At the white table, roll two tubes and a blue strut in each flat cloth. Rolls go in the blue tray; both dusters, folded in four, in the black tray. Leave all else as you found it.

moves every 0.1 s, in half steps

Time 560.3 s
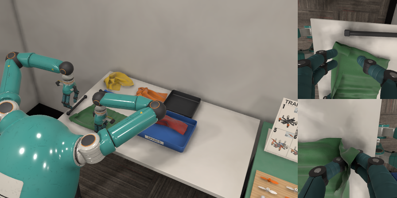C539 R453784520500600500456500410000t500497646i512501646m488504647e521716490 L409766558499600500544500590036t500527645i512474646m488474646e337710577

L539494546
L541496547
L541496545
L538496542
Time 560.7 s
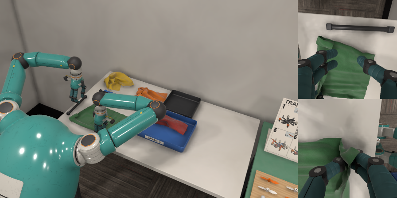C539 R453784520500600500456500410000t500497646i512501646m488504647e521716490 L418764568499600500544500590036t500527645i512474646m488474646e344712578

L537498540
L535498537
L532498532501500498500
L526498526
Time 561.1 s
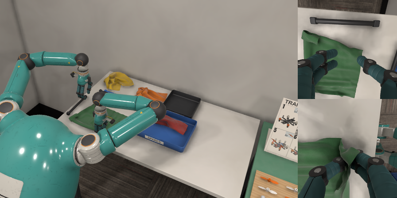C539 R453784520500600500456500410000t500497646i512501646m488504647e521716490 L426764576499600500544500590036t500527645i512474646m488474646e351713579

L515500515
L505500505500500500500
hold
hold
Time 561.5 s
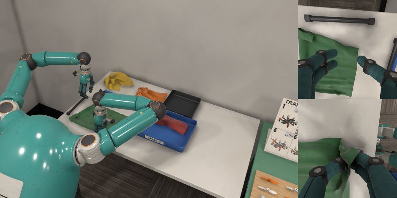C539 R453784520500600500456500410000t500497646i512501646m488504647e521716490 L428764578500600500544500590036t500527645i512474646m488474646e353713579

L509500496500508500500t500497500i500504500m500504500
L519500493500516500500i500502500m500502500
L526500491500520500500t500489497i500509498m500509498
L529500492500524500500t500498500i500502500m500502500
